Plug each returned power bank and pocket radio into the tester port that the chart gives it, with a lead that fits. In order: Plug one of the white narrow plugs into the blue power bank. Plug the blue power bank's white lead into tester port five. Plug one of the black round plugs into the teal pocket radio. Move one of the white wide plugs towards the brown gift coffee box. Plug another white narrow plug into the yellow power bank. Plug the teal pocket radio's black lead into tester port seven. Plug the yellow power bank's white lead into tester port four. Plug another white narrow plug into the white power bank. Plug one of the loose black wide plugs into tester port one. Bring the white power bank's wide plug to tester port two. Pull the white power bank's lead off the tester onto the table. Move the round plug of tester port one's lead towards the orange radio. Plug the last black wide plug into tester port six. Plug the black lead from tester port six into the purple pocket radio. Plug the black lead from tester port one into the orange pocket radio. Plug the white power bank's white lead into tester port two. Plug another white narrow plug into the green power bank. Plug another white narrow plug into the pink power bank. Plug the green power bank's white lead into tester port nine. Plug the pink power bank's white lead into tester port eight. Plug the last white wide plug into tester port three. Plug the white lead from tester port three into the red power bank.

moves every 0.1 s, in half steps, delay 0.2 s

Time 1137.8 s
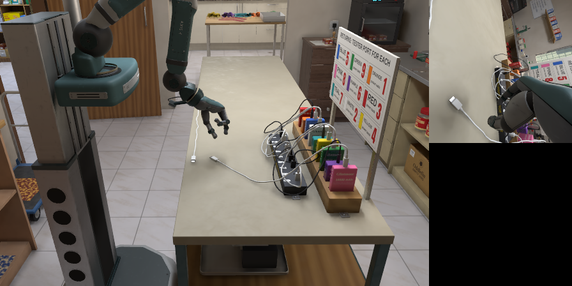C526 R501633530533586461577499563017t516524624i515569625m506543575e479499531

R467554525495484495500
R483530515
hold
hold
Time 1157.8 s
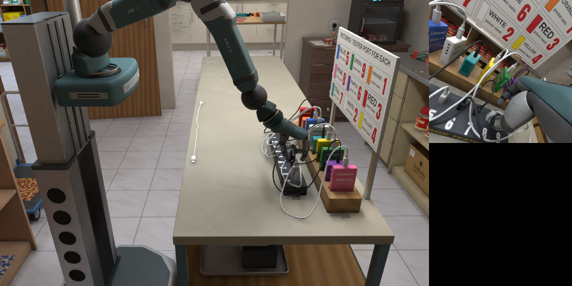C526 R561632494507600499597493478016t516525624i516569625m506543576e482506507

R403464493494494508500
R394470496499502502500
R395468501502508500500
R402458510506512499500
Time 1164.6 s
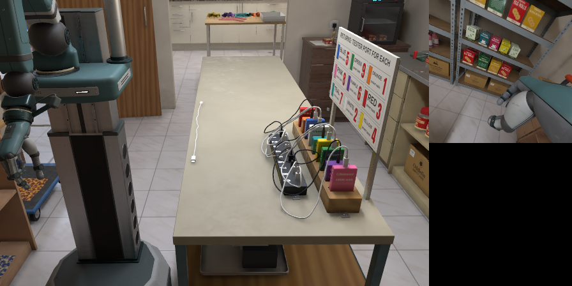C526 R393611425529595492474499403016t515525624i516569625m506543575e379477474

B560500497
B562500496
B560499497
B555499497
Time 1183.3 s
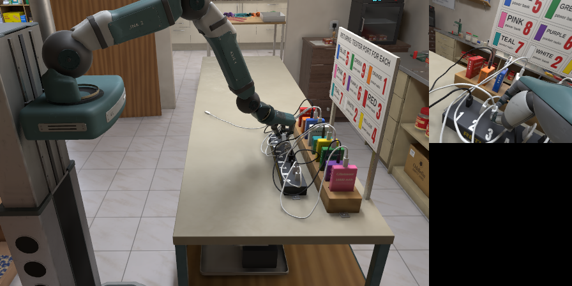C526 R562639542513590541599487497004t515532624i516558626m506545563e486521500

R503508497
R502506500
hold
R500504500
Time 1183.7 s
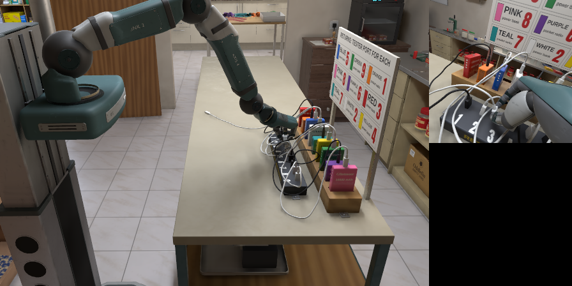C526 R563641542512590541599489495004t515532624i516558626m506545563e486523500

Rt501511497i501489496
Rt501512497i501488496
Rt501514496i502486495
Rt502516495i503485494
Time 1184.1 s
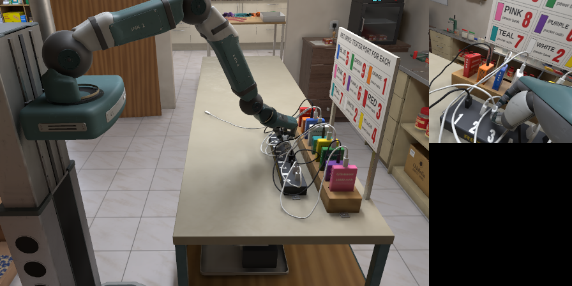C526 R563641542512590541599489495004t515532624i516558626m506545563e486523500

Rt502517495i503484494
Rt501514496i501487496
R502500500t501512496i501489496
R501500498t501511497i501490497
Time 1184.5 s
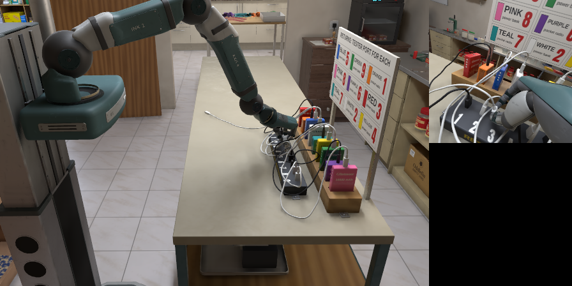C526 R563641542512590541599489495004t515532625i516558626m506545563e486523500

R500500494498500500500t501510497i502491497
R500498492498498500500t501510498
R502500491496498499500t501509498i501492498m500500501
R502500491i500493498
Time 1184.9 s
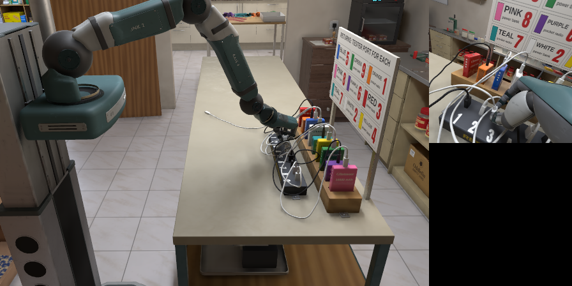C526 R563641541512591540599489496005t515532625i517557626m506545563e486522500

R501500489498500500500t500509498
Rm500499501
Rm500499502
hold
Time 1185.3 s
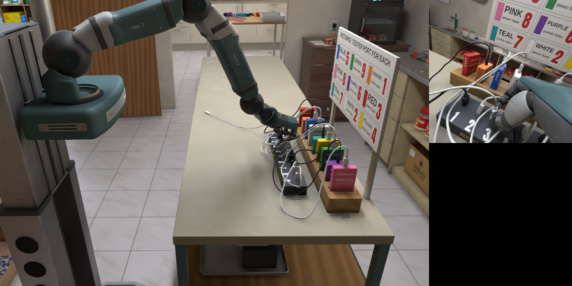C526 R563641540512591539599489497005t516531625i516558626m506545564e486522499

hold
hold
Rt500512497i501490497m500500501
R501500498498500500500t501521493i503481492
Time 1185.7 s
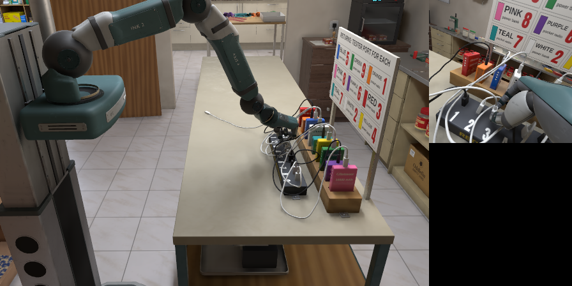C526 R563641540512591539599489497004t516531625i516558626m506544565e486522499

R501502498497498505500t503531487i506472486
R502502500496498507500t503534486i506469484m500501499
R502504500495496505500t503533485m500501498
R501506498494496501500m500501498
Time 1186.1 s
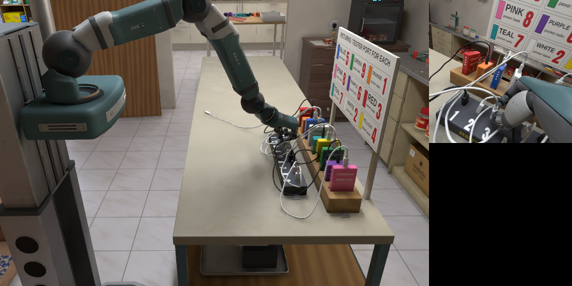C526 R563641540509592537600491498003t515532625i516557626m506544566e486522499

R500510498494494501500t504533485m500500498
R500512500494494501500
hold
R501510498
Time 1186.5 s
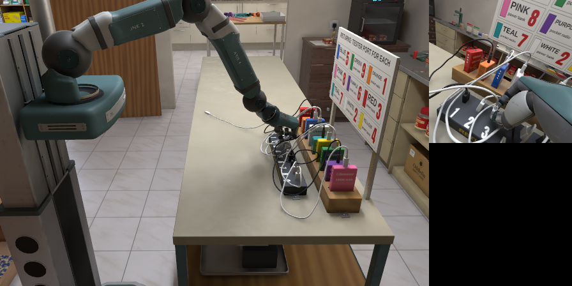C526 R563641540507594533600492502003t516533625i517557626m506545563e486522499

R501510498500500500500
hold
hold
R501514496499500502500t503535484i506467482
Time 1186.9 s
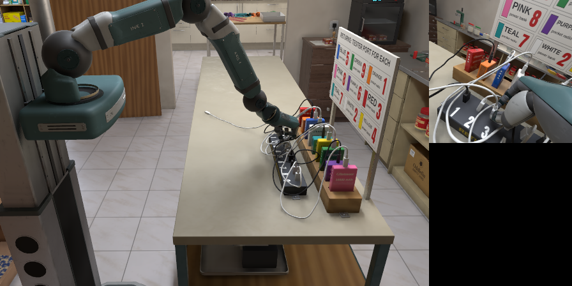C526 R563641540508594533600491502003t516533625i517557626m506545563e486522499

R501516496497500503500t503537482i506465480
R499520496495498503500i507465480
R499522496494496501500
R499522496
